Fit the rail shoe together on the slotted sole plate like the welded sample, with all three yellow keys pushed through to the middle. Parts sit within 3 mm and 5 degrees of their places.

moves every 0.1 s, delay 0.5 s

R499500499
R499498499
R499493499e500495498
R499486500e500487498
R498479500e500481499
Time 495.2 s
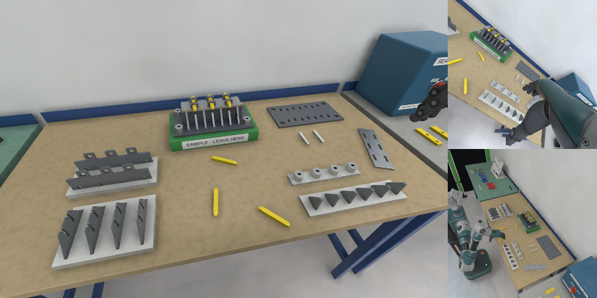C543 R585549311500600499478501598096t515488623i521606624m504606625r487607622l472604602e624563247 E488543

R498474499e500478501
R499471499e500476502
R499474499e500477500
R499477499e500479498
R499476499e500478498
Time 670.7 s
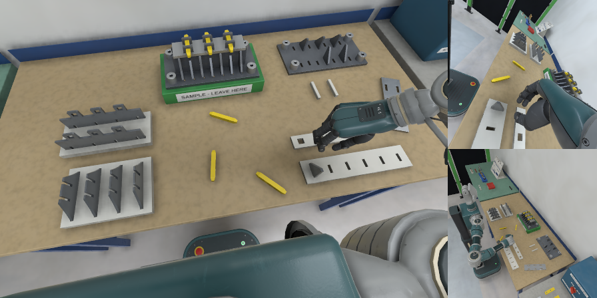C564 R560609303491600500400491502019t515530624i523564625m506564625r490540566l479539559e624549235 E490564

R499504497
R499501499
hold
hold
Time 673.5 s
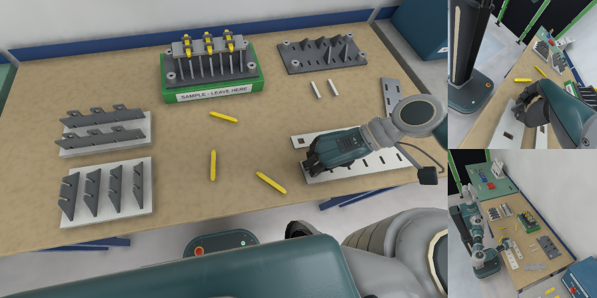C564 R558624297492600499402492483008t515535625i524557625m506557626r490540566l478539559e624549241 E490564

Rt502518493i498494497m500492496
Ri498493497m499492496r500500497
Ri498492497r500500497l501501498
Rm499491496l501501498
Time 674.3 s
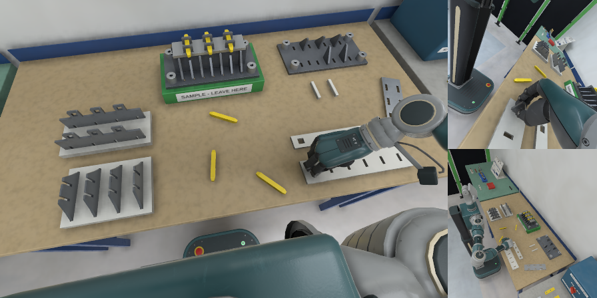C564 R558624297492600499402492483001t515538624i524555625m506554625r490540562l479539556e624549241 E490564

R499494500
R499490499
R498487499r500501498l500501499
R497486499
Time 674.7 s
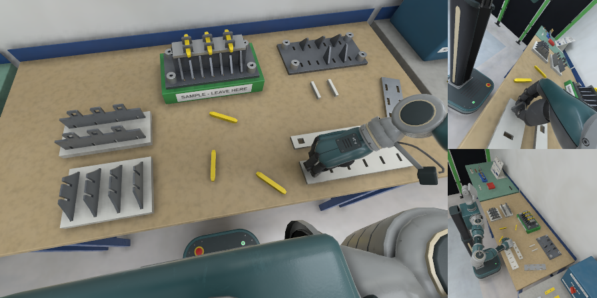C564 R558624297492600499402492483001t515538624i523554625m507554625r490540559l479540553e624549241 E490564

R497488500
R498492500r499502499
R498496500
hold
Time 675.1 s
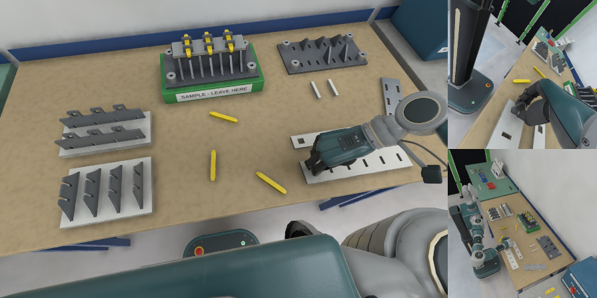C564 R558621296492600499402492483001t515538624i523554625m507554625r490541557l478541552e624549239 E490564

hold
R499500499
hold
hold
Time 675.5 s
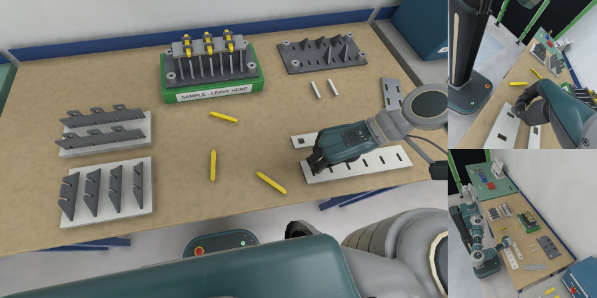C564 R557617297492600499402492483001t515538624i523554625m507554625r490543556l478542551e624549239 E490564

hold
R499500499
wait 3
R499494501500502500500
R500489504500504500500
R501488509500508500500
R502491514500512500500
R503494518500516501500
R503496521501519500500
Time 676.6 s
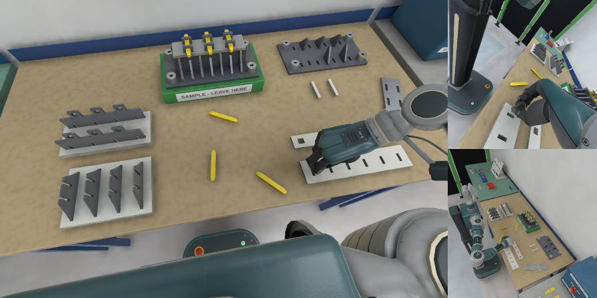C564 R557617296492600499402492483001t515538624i523554625m507554625r490543556l478542551e624548238 E490564

R503498523501520500500
R503499523501520500500
R503500523500520500500
R503500523501521500500
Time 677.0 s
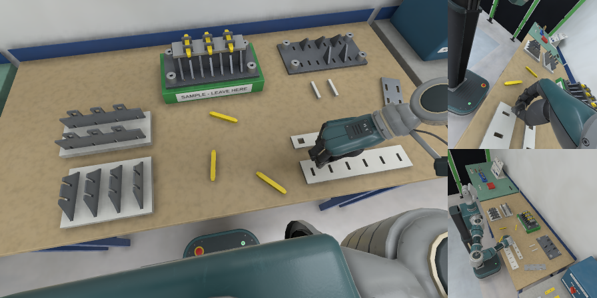C564 R558613301492600500400492496001t515538624i523554625m507554625r490543556l478542551e624548237 E490564

R503499523501521500500e500501502
R503499523501520500500e501502502
R503499523501520500500
R502499523501520500500
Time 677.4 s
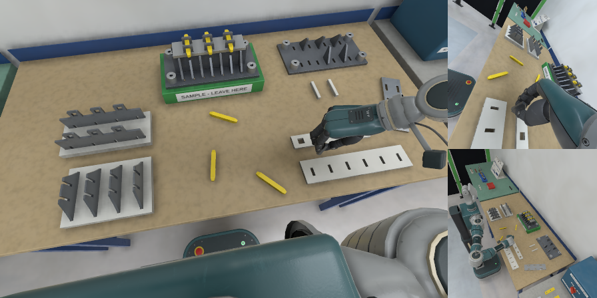C564 R560613310492600502403491523001t515538624i523554625m507554625r490543556l478542551e624548237 E490564

R502499523501521500500
R502499523501521500500
R502499522501520500500
R502499522500520500500
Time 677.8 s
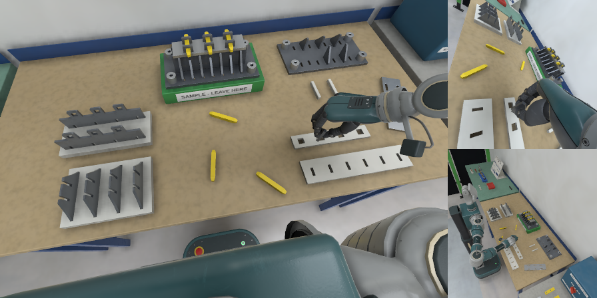C564 R561613320493600505414491550001t515538624i523554625m507554625r490543556l478542551e624548239 E490564

R502499523500520500500
R502499523500521500500
R502499523501521500500
R502499522501521500500
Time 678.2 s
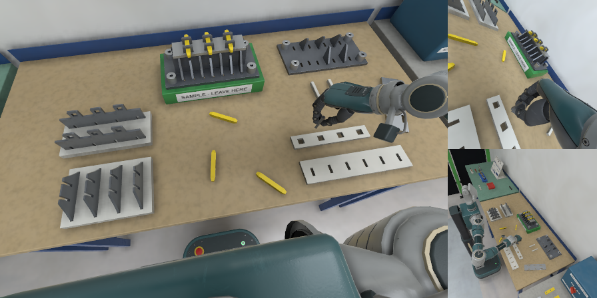C564 R563613330494600507432491573001t515538624i523554625m507554625r490543556l478542551e624547244 E490564

R502500522500521500500
R502500523500521500500
R502500523500520500500
R502499523501520500500
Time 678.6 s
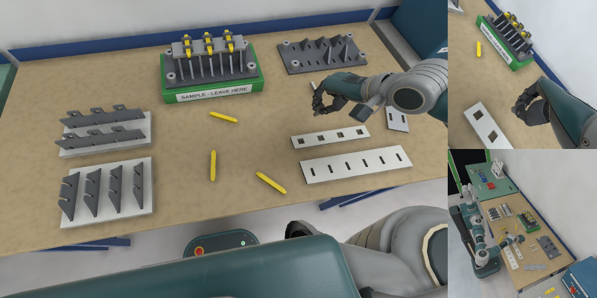C564 R564613338496600508452492587001t515538624i523554625m507554625r490543556l478542551e624548249 E490564

R503499522500521499500
R502499522500521499500
R502500523500521500500
R502500523501520500500
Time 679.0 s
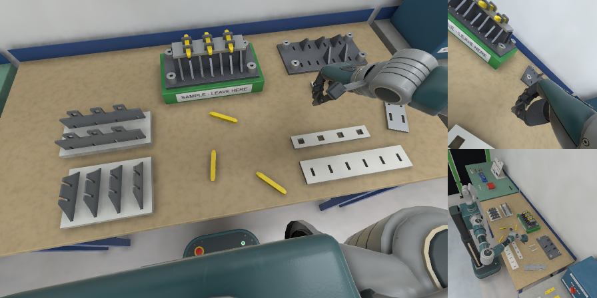C564 R566613349499600509483491598001t515538624i523554625m507554625r490543556l478542551e623550261 E490564

R503500523500520500500
R503499523500520499500e487502531
R502499523500521499500e485500532
R502499523500521499500
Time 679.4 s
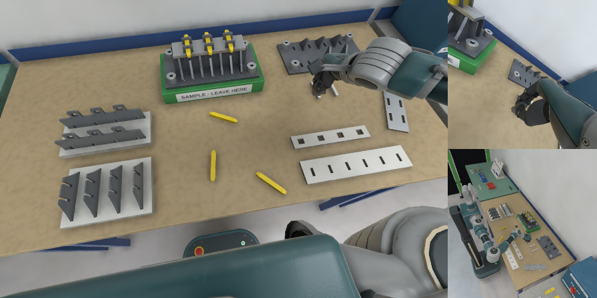C564 R567613359502600508511491599001t515538624i523554625m507554625r490543556l478542551e620552273 E490564

R502500522500521500500
R503500522500520500500
R503500522500520499500
R503500523500520499500t501515495
